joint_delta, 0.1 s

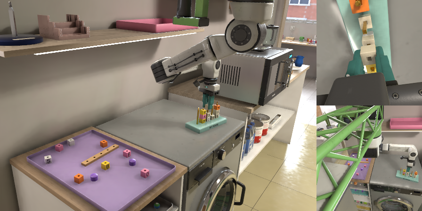R joints -11 61 94 99 -61 -91 8, 629 -306 112, 0 0 -100, -99 12 0, 23. Torso joints 579. Base. Camera -88 896 624, 62 -70 -35, -74 -67 3

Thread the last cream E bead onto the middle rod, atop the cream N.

R499491507491511509505490 B500500500
